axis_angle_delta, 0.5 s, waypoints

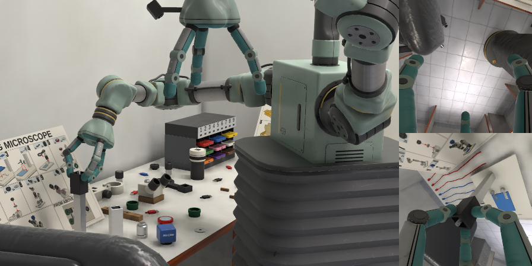R 588 -167 200, 41 40 -82, -90 33 -29, 31, tips 0 -26 146, 17 10 144, -21 12 146. L 426 421 505, -1 0 -100, 0 -100 0, 142, tips 0 82 147, 71 -41 147, -71 -41 147. Base. Camera 692 1380 638, -25 -95 -21, -97 25 2

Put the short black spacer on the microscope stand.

right position: 0.2 -0.1 -9.0; rotation: 0.08 -0.19 -0.98 0.1; gripper: 1.5; thumb: 0.0 0.8 -0.3; index: -0.3 -0.1 -0.1; middle: 0.9 -0.9 -0.4
left position: 0.0 0.0 0.0
base: 0.0 0.0 0.0
